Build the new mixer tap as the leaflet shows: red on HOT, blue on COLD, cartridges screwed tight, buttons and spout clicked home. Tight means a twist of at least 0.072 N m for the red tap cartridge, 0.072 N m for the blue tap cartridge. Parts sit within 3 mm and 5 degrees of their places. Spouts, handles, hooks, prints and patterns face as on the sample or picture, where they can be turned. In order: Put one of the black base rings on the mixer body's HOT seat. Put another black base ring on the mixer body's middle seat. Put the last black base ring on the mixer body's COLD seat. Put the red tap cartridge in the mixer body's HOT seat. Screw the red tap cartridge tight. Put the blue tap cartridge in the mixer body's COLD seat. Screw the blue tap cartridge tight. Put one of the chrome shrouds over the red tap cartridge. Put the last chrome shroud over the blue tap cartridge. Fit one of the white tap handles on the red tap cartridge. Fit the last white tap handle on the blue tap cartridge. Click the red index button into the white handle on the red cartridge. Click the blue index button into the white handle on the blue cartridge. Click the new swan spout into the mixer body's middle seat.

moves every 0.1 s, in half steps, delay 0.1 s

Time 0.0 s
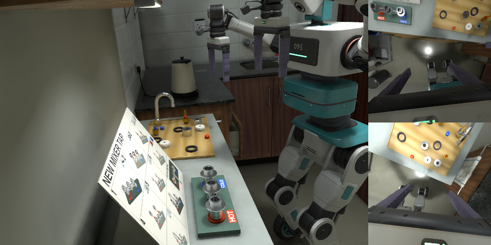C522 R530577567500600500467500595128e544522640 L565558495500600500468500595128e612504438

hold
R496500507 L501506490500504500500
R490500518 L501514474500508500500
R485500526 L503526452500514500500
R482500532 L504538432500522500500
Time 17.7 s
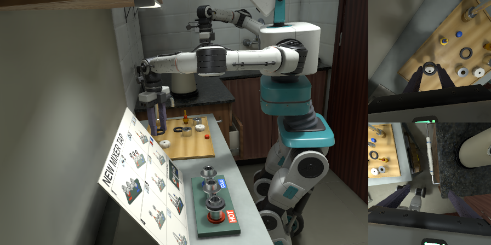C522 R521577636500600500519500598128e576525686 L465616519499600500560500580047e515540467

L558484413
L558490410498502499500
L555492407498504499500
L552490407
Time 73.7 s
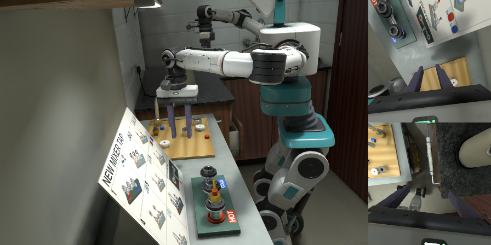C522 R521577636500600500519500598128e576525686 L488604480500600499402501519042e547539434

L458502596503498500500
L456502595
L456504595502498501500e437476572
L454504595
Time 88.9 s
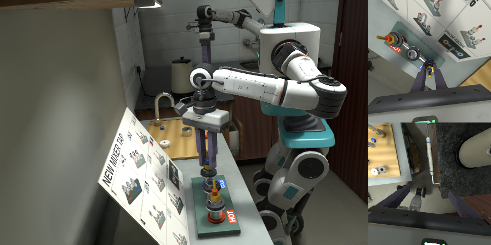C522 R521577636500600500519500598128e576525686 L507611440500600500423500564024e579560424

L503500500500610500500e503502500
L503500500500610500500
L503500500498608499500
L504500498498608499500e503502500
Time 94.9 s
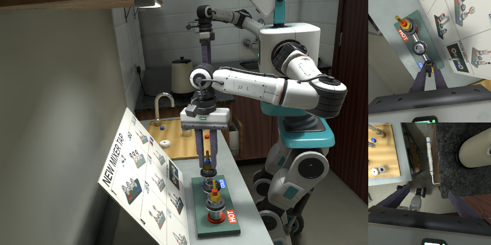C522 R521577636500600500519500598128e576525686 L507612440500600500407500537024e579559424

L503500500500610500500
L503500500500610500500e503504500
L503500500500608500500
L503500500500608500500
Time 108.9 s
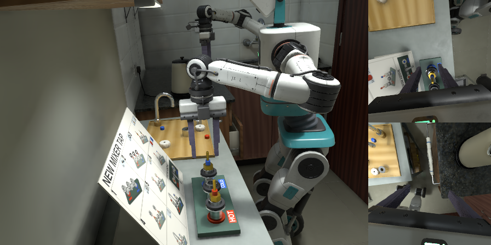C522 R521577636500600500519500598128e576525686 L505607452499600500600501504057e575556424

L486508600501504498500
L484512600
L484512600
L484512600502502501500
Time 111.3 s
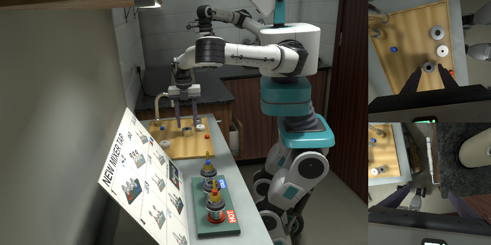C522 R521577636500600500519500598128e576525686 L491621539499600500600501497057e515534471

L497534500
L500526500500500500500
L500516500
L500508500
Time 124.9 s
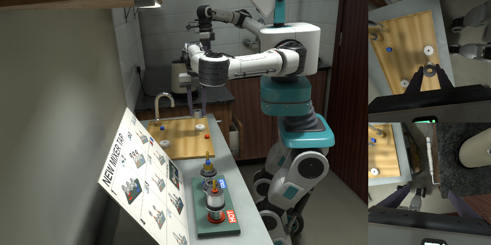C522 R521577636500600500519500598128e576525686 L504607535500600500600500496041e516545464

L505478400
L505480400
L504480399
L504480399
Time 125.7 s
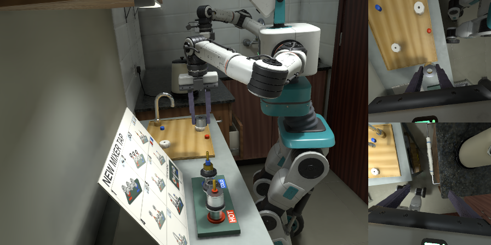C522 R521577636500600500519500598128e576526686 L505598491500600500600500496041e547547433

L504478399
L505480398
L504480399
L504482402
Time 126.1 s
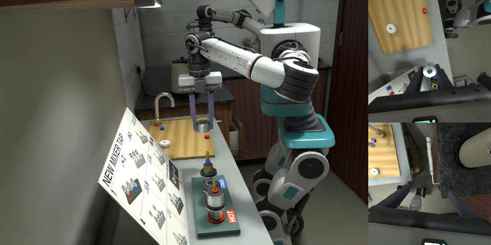C522 R521577636500600500519500598128e576526686 L506594471500600500600500496041e563549427

L504484408
L503490420
L502496440
L501502463
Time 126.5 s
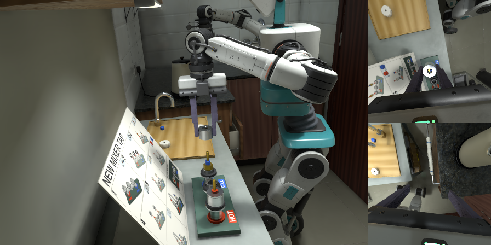C522 R521577636500600500519500598128e576526686 L507590449500600500600500496041e572549424

L502508483
L501508496500500500500
hold
hold
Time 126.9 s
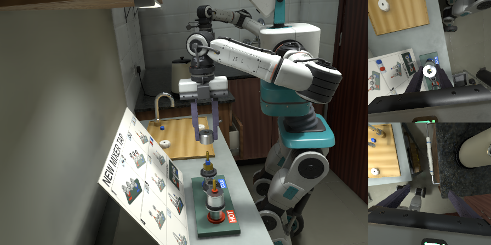C522 R521577636500600500519500598128e576526686 L508591446500600500600500496041e575550424

hold
L498510490
L499522480
Re500498500 L500536476e517510499
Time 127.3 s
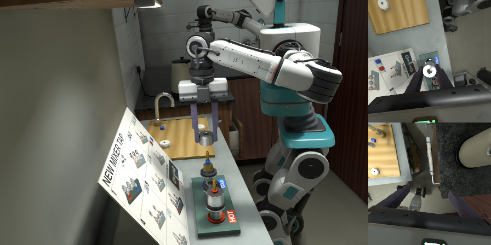C522 R521577636500600500519500598128e576526686 L507592445500600500600500496041e575550424

L500544479
L499548489
L501552496
L500546500
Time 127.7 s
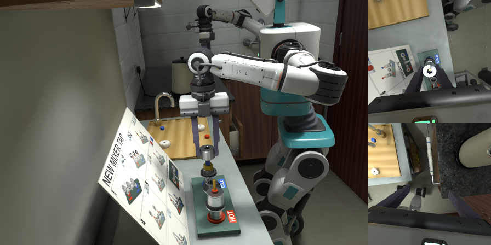C522 R521577636500600500519500598128e576525686 L507603441501600500600499496041e578551424

L499536502
L500528500
L500522500
L500518500
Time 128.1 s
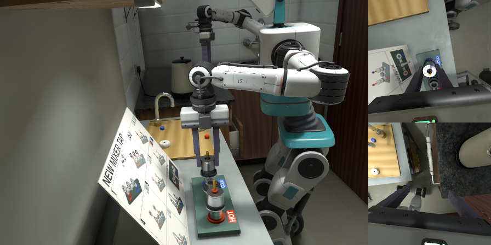C522 R521577636500600500519500598128e576525686 L507611441500600500600500496041e580551424

L500514500
hold
L500502500
L500502500502500501500
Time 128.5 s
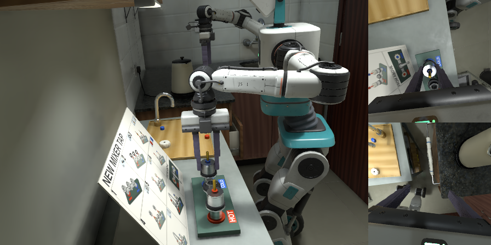C522 R521577636500600500519500598128e576525686 L507613441500600500600500496041e580551424

hold
hold
L500502500500500500514
hold
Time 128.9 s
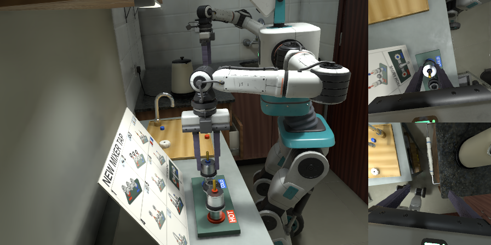C522 R521577636500600500519500598128e576525686 L507613441500600500600500496041e580551424

hold
hold
hold
hold
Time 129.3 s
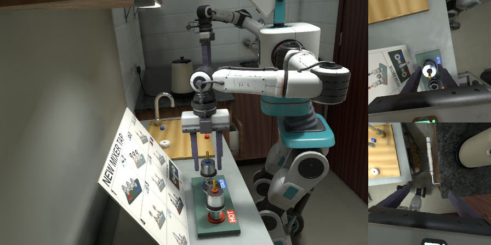C522 R521577636500600500519500598128e576525686 L507614441500600500600500496055e580551424

L500496500
L499482502
L498466506500500500505
L489458522500502500500
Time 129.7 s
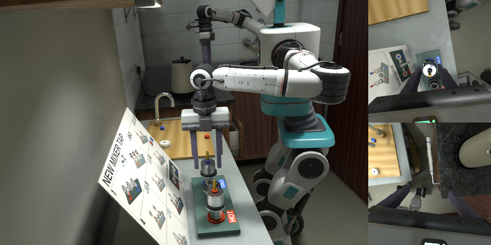C522 R521577636500600500519500598128e576525686 L507612441500600500600500496055e580551424

L479458542500504500500
L466472566500506500500
L457490582500508500500
L453508587498510499500
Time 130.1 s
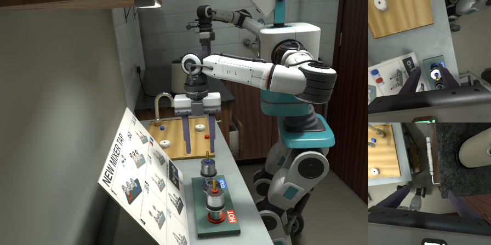C522 R521577636500600500519500598128e576525686 L501604452499600500600501493060e572550424

L453516587500508500500
L455522588500508500500
L455522588500508500500
L455524588502508501500e426494539
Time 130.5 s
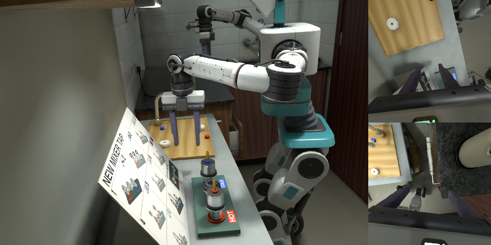C522 R521577636500600500519500598128e576525686 L492607469500600499599500487060e555549429

L455524588502508501500e429492541
L453522587502508501500
L453524587502508501500
L456524586502508501500
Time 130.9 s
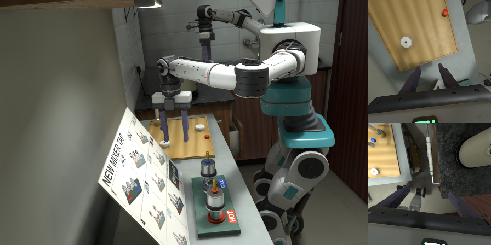C522 R522577636500600500519500598128e576525686 L482612489500600500598500481060e538548439

L457524585500506500500
L457524582500506500500
L461524575502506501500
L470522556502506501500
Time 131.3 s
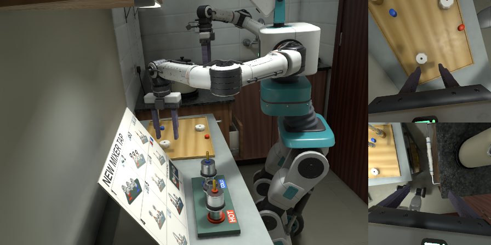C522 R521577636500600500519500598128e576525686 L471618510501600499597499475060e523550453

L480518538500508503500e478500531
L490516520
L498510506
L498506499
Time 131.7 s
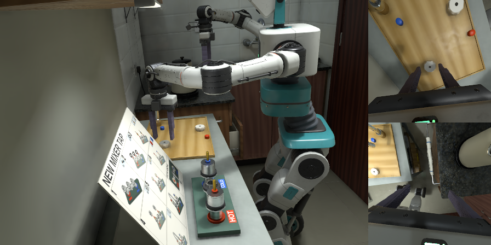C522 R521577636500600500519500598128e576526686 L468622517500600499596500471060e518551461

hold
hold
hold
L503504500500504500500
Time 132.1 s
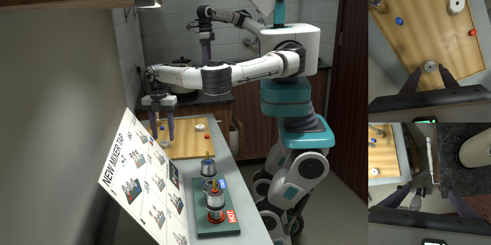C522 R521577636500600500519500598128e576526686 L467622517500600500596500471060e518552461

L503512500501510498500
L501520498501514498500
L500524500500512500500
L500522500
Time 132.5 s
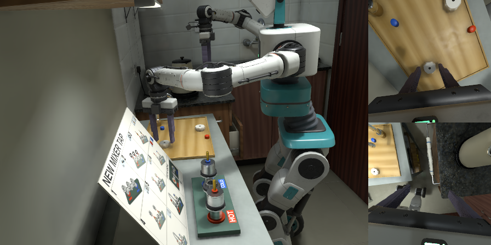C522 R521577636500600500519500598128e576526686 L468625517500600500593500464060e518553461

L500518500500502500500
L500510500
L502504501
hold
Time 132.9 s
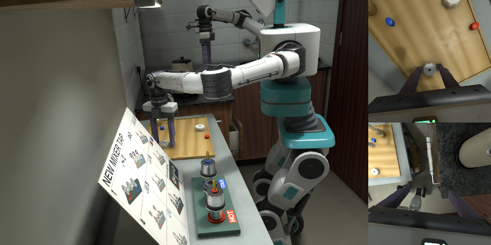C522 R521577636500600500519500598128e576526686 L468629517500600500593500462060e518554461

L500500500500500500474
hold
hold
hold
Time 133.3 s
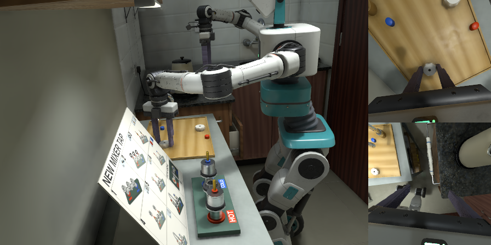C522 R521577636500600500519500598128e576526686 L468629517500600500593500462047e518554461

hold
hold
L501490498
L501472496
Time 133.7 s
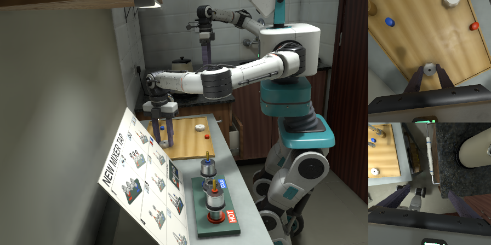C522 R521577636500600500519500598128e576526686 L468629517500600500593500462045e518554461

L506456481500498500500
L516446458500494500500
L526446435500490500500
L532452419500490500500
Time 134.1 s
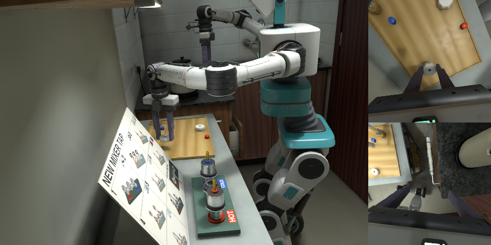C522 R521577636500600500519500598128e576526686 L470620512500600500593500464045e521551457

L535460408498490499500e560482435
L536466404498490499500e560486441
L536470404500490497500e563494446
L536472404500490497500e569496449
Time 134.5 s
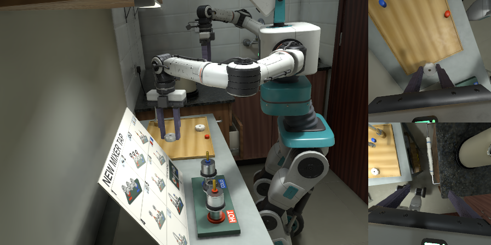C522 R521577636500600500519500598128e576525686 L478610490500600500596500473045e533548442

L536472404498490499500
L536470404498490499500
L536470404500488500500
L536472404500488500500
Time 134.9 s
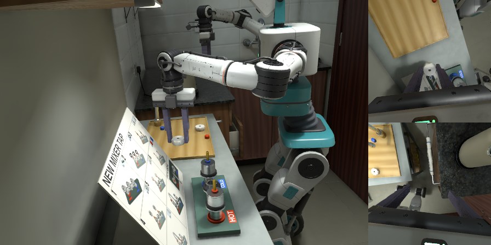C522 R521577636500600500519500598128e576525686 L486603469500600501598500481045e549548432

L536472404498490499500
L536470404498490499500
L536472404498488499500
L538472403497488500500
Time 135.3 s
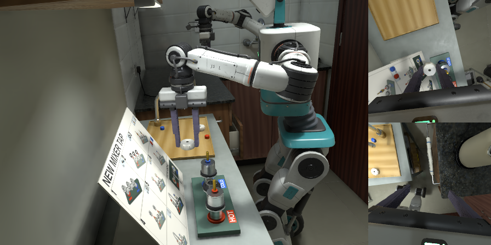C522 R521577636500600500519500598128e576525686 L494597447500600501599500489045e562549427

L536472401497490500500
L535472403500490500500
L535476406500490500500
L534482410498490499500
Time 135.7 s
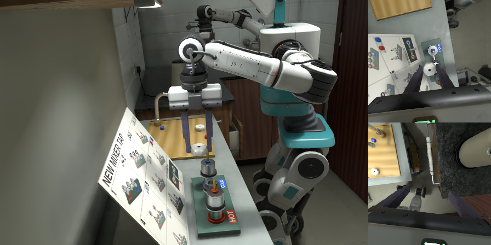C522 R521577636500600500519500598128e576525686 L503591426500600501600500497045e572550424

L529494422498490499500
L522506442497492500500e515506498
Re500500500 L515512465497494500500e511510499
L505514486
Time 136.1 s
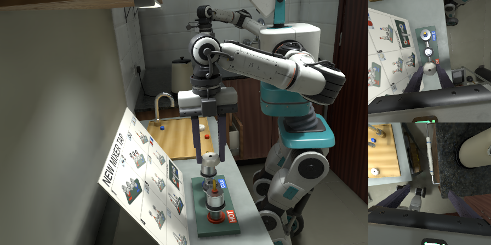C522 R521577636500600500519500598128e576526686 L509590410500600500600500504045e577550424

L500510497
hold
hold
hold
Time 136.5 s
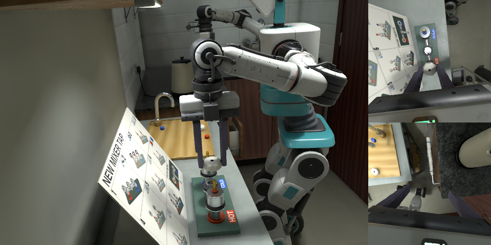C522 R521577636500600500519500598128e576525686 L509592409500600500600500505045e577551424

L499510486
L501520472
L503526473
L500526482
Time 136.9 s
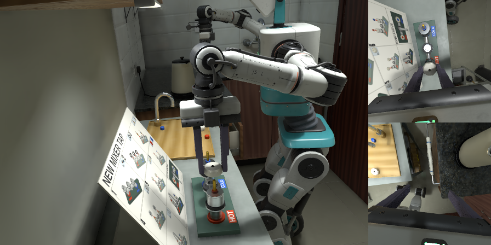C522 R521577636500600500519500598128e576525686 L509595406500600500600500505045e577551424

L499522492
L501518498
L500522500
L500530500
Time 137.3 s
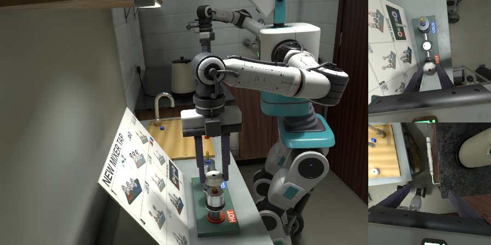C522 R521577636500600500519500598128e576525686 L509599404500600500600500505045e579551424

L500536500
L500536500
L500534500
L500530500
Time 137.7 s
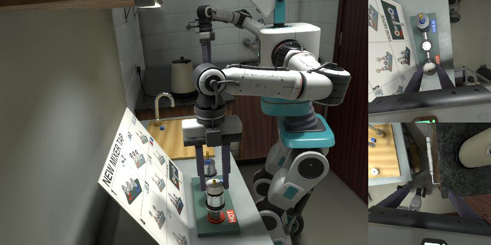C522 R522577636500600500519500598128e576525686 L509605404500600500600500505045e580552424

L500530500
hold
hold
L500516500
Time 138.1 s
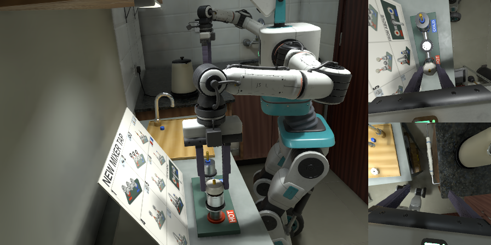C522 R522577637500600500519500598128e576525686 L509605404499600499600501505045e580551424

L500506500501500498513
L500502500
hold
hold
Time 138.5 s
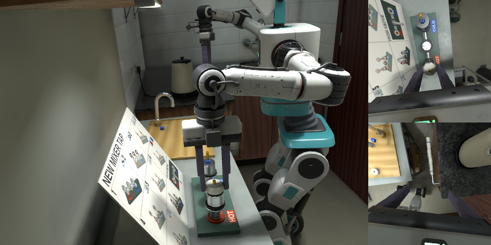C522 R521577636500600500519500598128e576526686 L509605404500600500600500505045e580552424

hold
hold
L500498500
L500486503
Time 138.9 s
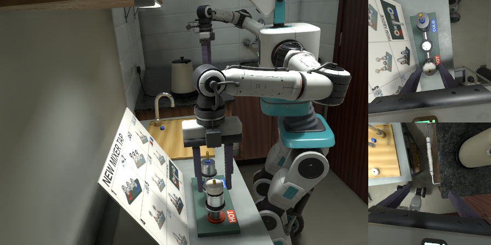C522 R521577636500600500519500598128e576525686 L509605404500600500600500505058e580551424

L499474510500496500500
L498474530500488500503
L498482551500480500500
L499492577500476500500
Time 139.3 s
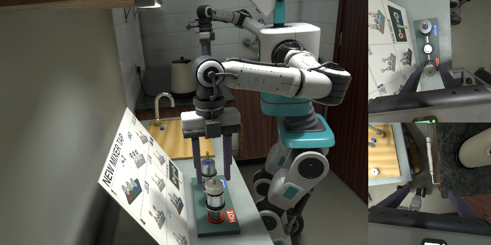C522 R521577636500600500519500598128e576525686 L509601409500600500599500511058e580551424

L498500597502476501500e506508502
L497506604503478500500
L495510605501480498500
L497514606501478498500
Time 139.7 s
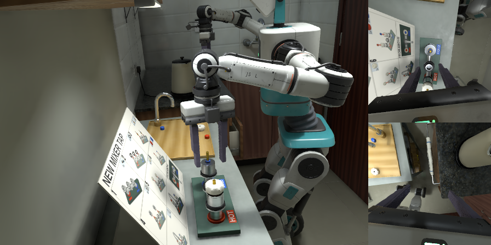C522 R521577636500600500519500598128e576525686 L508601429499600500596501528061e581552424

L497514606503476500500
L497514606503474500500
L497514606501474498500
L495514605501474498500
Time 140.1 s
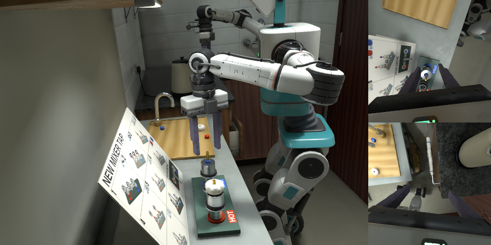C522 R521577636500600500519500598128e576525686 L508604453500600499589501546061e577551424

L495514605503474500500
L498514605503474500500
L498512605503472500500
L497512604500472500500
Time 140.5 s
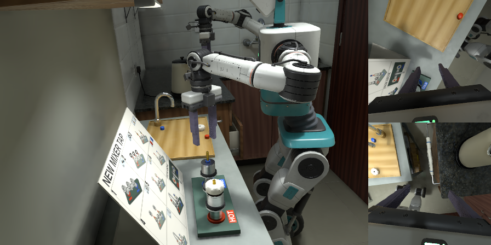C522 R521577636500600500519500598128e576525686 L507607476500600500578500562061e564549426

L495512605500474500500e420488533
L495514605503474500500e419484541
L497512604503474500500
L497512604502474501500
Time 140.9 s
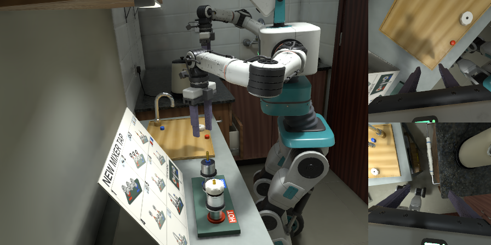C522 R521577636500600500519500598128e576525686 L506610499500600499564500577061e546547433

L497514604502474501500
L497514604503474500500
L495512605501474498500e427492577
L495514605500478500500e430494588
